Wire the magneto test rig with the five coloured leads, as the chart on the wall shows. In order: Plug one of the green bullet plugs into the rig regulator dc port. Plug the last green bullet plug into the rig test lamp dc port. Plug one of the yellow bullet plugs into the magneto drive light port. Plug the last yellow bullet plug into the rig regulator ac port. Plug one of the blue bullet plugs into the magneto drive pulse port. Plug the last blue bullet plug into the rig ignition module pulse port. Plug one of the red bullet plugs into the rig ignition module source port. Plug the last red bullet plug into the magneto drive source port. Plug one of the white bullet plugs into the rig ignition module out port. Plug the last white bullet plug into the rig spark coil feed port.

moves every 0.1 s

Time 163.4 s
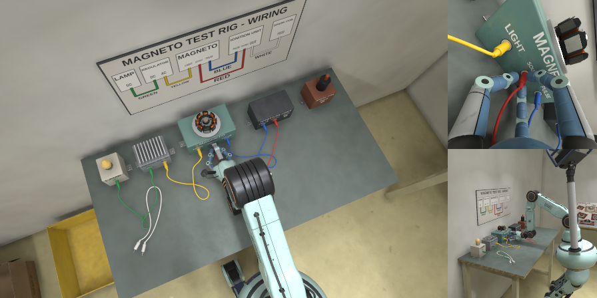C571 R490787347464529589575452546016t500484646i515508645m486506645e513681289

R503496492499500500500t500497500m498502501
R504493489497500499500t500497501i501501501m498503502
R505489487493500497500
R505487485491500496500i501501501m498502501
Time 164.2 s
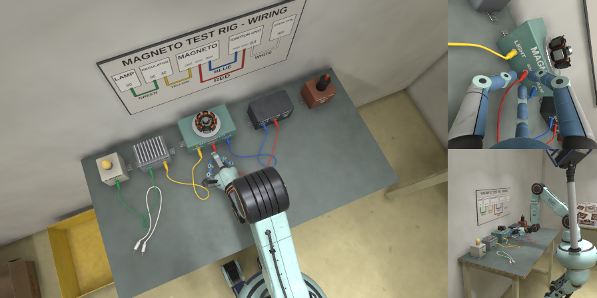C571 R489777333456541580565454560023t500480646i516509646m483510647e517665279

R488493485498482499500i501500500
R489496488497481499500
R490497489497481499500
R491497490498481498500
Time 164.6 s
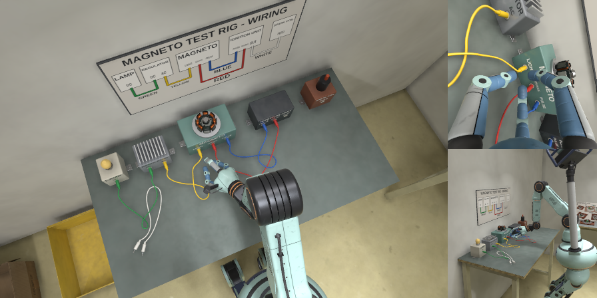C571 R483775327437545563546455577023t500480646i517509646m483510647e523661277

R490497490498481498500
R490497490498480498500
R490498491498481498500
R489498491498481498500
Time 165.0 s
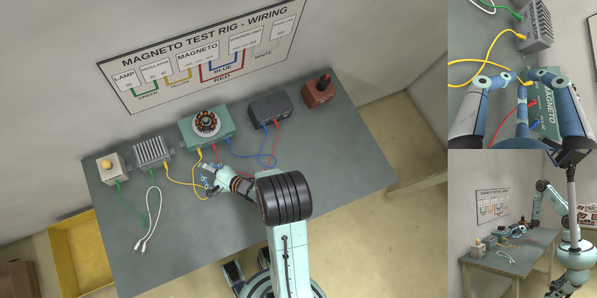C571 R479775322424549543521456587023t500480646i517509647m483510647e528659277

R489498491498481498500
R489499490498481498500
R489499490499481497500
R489499491499481497500
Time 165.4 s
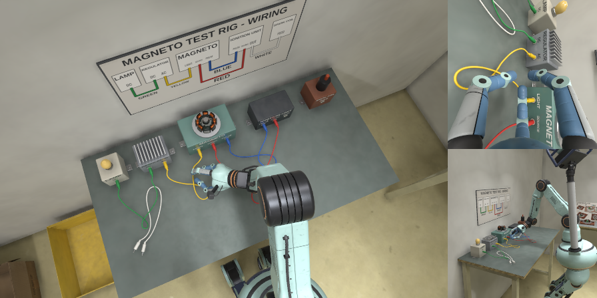C571 R474774317417553519493457590023t500480646i517509647m483510647e529659276

R489499491499481498500
R488499490499481498500
R488499490500481497500
R488500491500482497500
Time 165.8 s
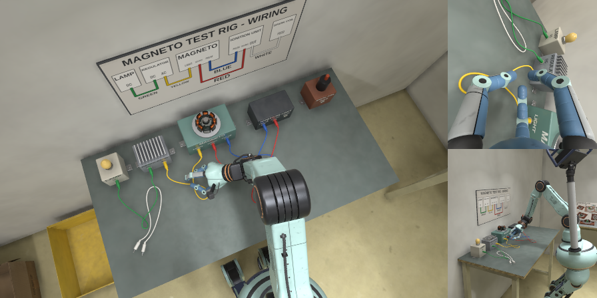C571 R469774312418556495467458585023t500480646i517509647m483510647e527660277

R488500491500482498500
R488500490500481498500
R488500490501481497500
R487500491501481497500
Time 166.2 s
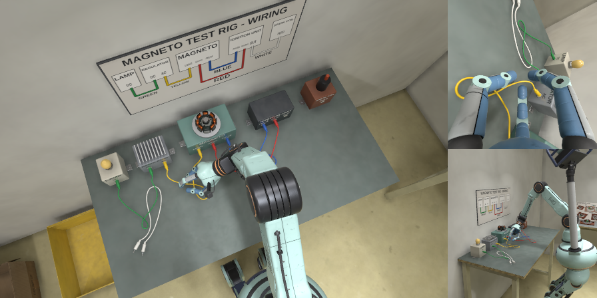C571 R464774307425560473443460571023t500480646i517509647m483510647e523662279

R487500490501482498500
R488501490501482498500
R488501490501481498500
R487501490501481498500
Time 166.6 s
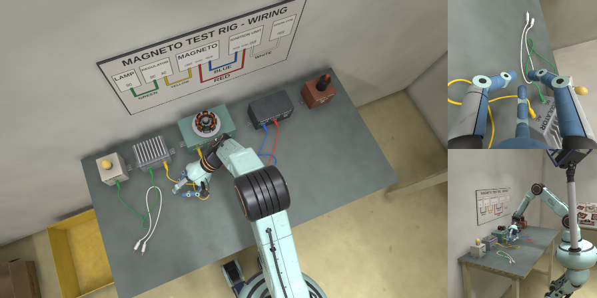C571 R459774303435562456426461554023t500480646i517509647m483510647e518666280

R487501490502482498500
R487501490502482498500
R487501490502482498500
R487502490502482498500
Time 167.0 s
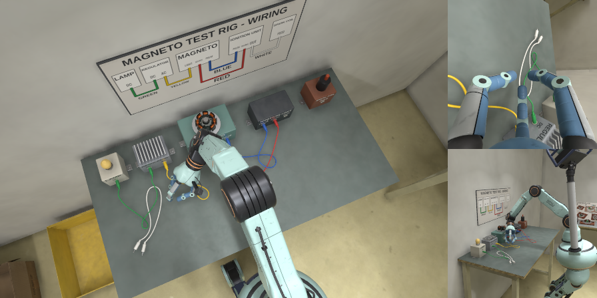C571 R453775298454566441411463527023t500480646i517509647m483510647e511670281

R487502489502481499500
R487502489502481499500
R488503489502482499500
R486504489502482499500
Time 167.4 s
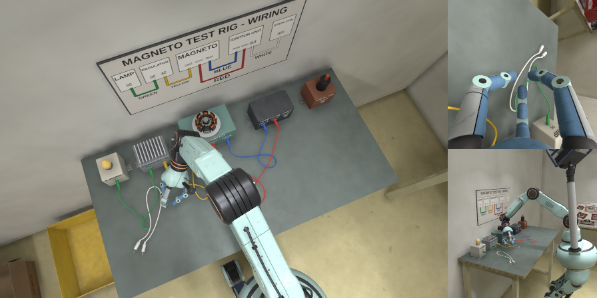C571 R448776293473569433407464500023t500480646i517509647m483510647e503675280

R484505486503482499500
R482506483503482499500
R479511478502486499500
R477516475501491500500
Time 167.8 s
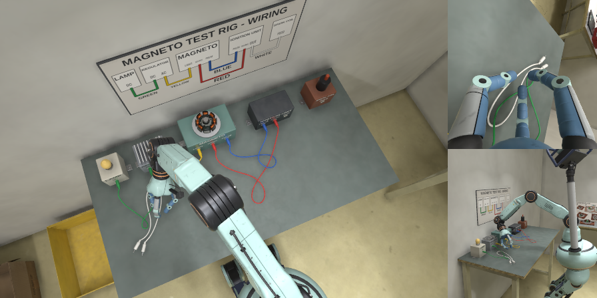C571 R440780284490572431409466477023t500480646i517509647m483510647e493680278

R483517480
R492514487
R497508494500500500500
R499503498
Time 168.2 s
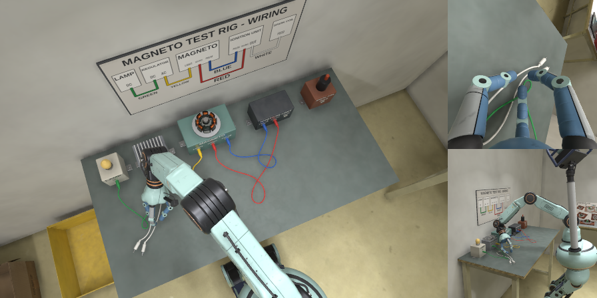C571 R437785279492572431409466475023t500480646i517509647m483510647e489683276

hold
hold
R501508497500502500500
R501515493500504500500
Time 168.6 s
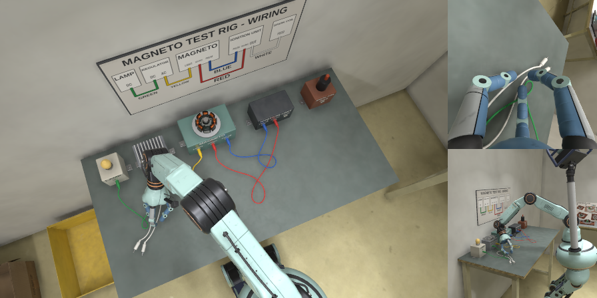C571 R437788278490572431409466477023t500480646i517509647m483510647e488683276

R500515490500504500500
R499511490t500499500i501501500m499501500
R497506488
R496501486t500498500i502502500m498501500
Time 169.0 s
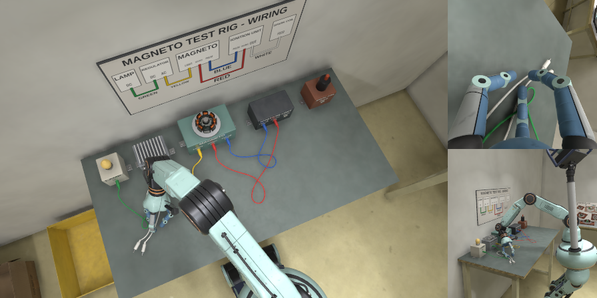C571 R436792274488572431408465480025t500480646i518510647m482510647e487684276

R496499484
R495499484t500498500i502501500m498501500
R494500485
R493500485
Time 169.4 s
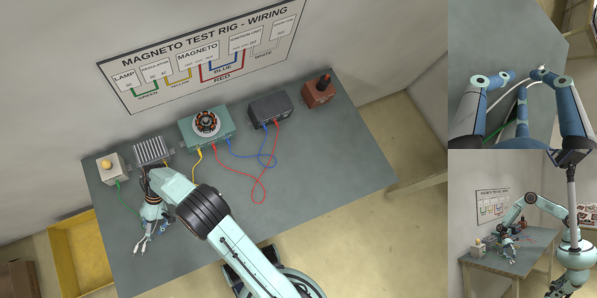C571 R434792267488572431408465480029t500478646i520511647m480511646e486682272

R492500485
R491500487
R489500488
R488500490
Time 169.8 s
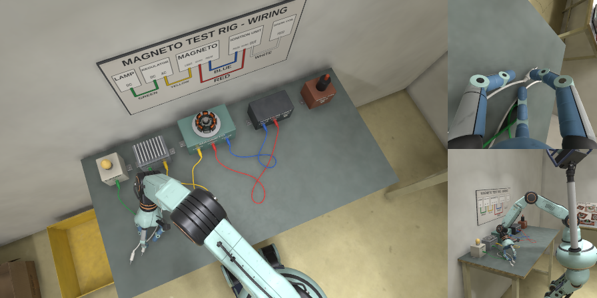C571 R429792261488572431408465479029t500478646i520511647m480511646e483681270

R489500490
R491500490
R495500490
R497500490
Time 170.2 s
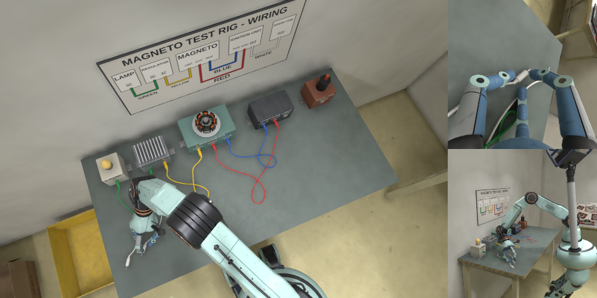C571 R426792257488572431408466479029t500478646i520511647m480511646e481681267

R499500494
R500500498
hold
hold
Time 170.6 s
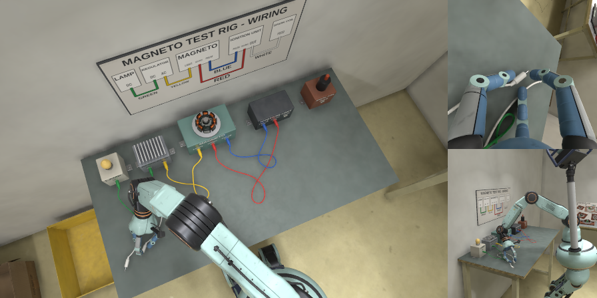C571 R426792256488572431408465479029t500478646i520511647m480511646e481681267

hold
R501500498500506500500t500501500i498499499m502499499
R502501496500512500500t500503499i495497498m505497498
R502503497501513500500t500504500i496498500m504498500
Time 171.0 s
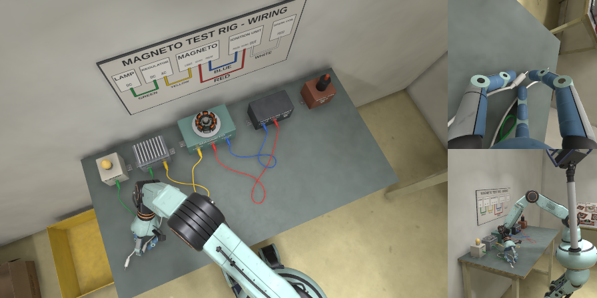C571 R426792255481572433407465490024t500480646i517510645m483510645e482679266

R501504498500510500500t500509501i492496501m508496501
R500504499500505500500t500500501i499500500m501499500
R500504500t500502499i495497498m505496498
Rt500503499i494496497m505496497
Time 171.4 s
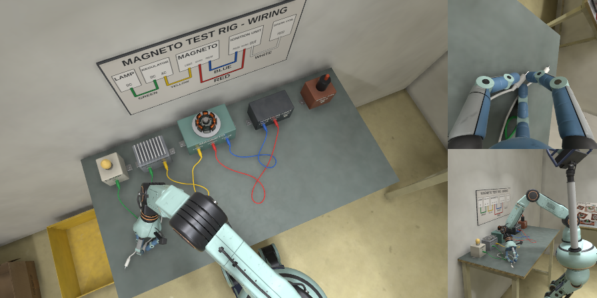C571 R426793254476572435406465496012t500487644i513507645m488509645e484677267

R500503500500500500500
hold
Rt500501500
hold
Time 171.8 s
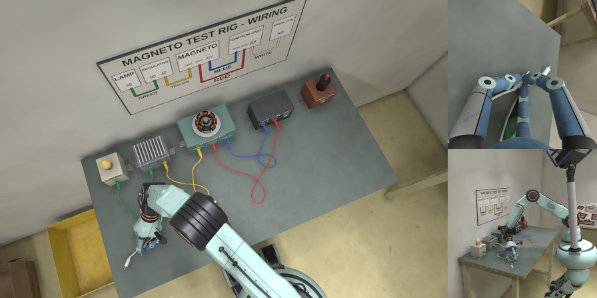C571 R427793254476572435406466497007t500489645i508504644m489509645e484677267

hold
R498500500
R499498500
R504492500
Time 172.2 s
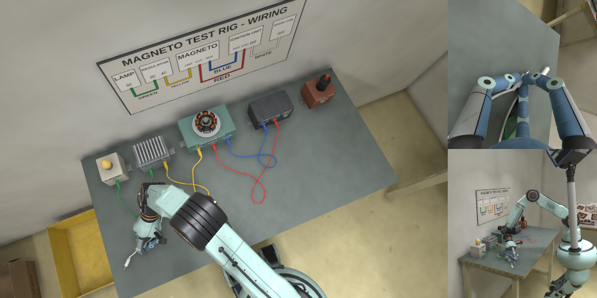C571 R426792254476572435406466496007t500488645i508504644m489508645e484677266

R513486500t500501500i502501501m501497499
R528483504
R541483508i501501501
R549485510m502497499
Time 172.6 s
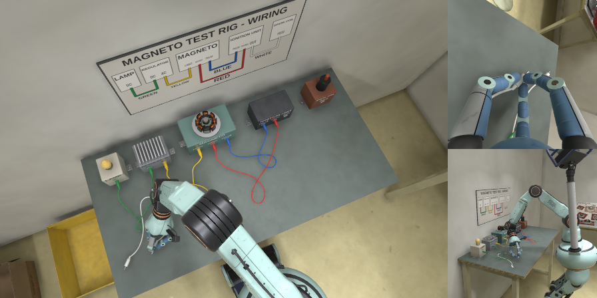C571 R440785257475572435406465497009t500487646i509505644m489508645e491669266

R552488511
R553490512500502500500
R553492513500506499500
R553493514499510499500t500503499i499499500m503497499
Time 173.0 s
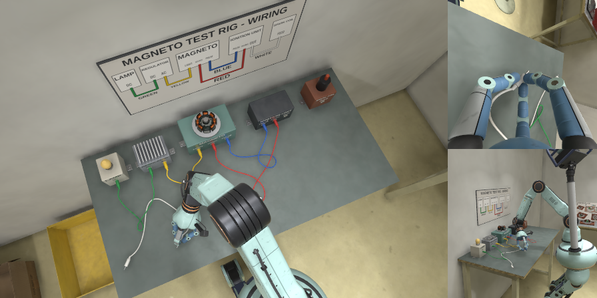C571 R463781262471572437406465503009t500487646i509505645m489508645e505660268

R552493514499513499500i498499499
R548494513500516499500m504496498
R544496513500518499500t500504498
R541497512500519500500
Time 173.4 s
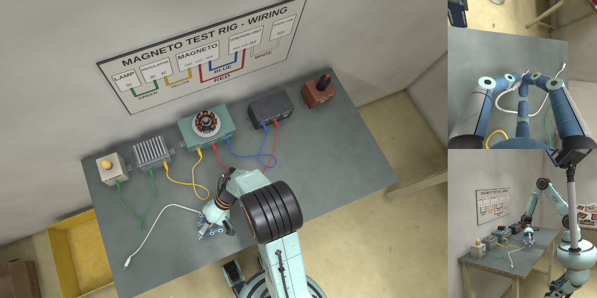C571 R483779268456572446410465527007t500487646i507504644m490508646e520654269

R539497512500519500500
R537497512500518499500
R537497512500518499500
R537497513500519499500
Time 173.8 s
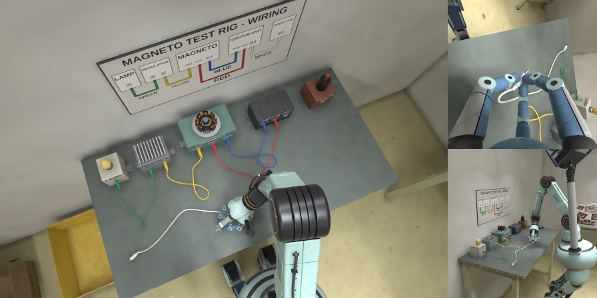C571 R500777274442571461422465551007t500488646i507504644m490508646e533651268

R537497514500519500500t500502499m502495498
R537497514500519500500i501500501m502496499
R536497514500518499500
R535497514500518499500
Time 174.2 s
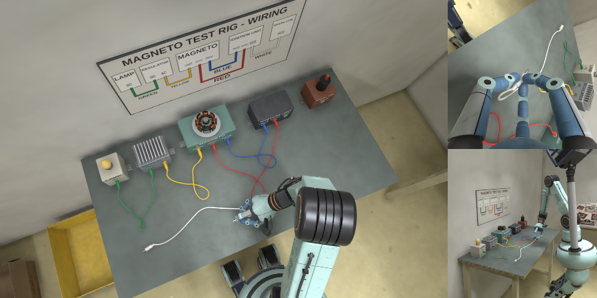C571 R516776281433571479440465571007t500487646i508505645m490508646e545649267

R535498515500518500500t500503499i499500500m503496498
R535498517500519500500i499500500
R535497517500519500500t500502499m502496498
R534497517500519499500
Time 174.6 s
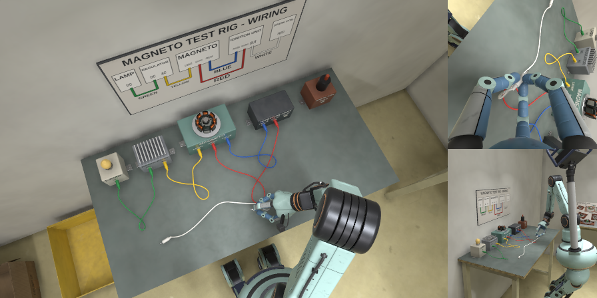C571 R531775288430571499463465586007t500487646i507505645m490508646e555649265

R534497518500518499500
R533497520500519500500
R533497520500519500500
R532497521500519500500
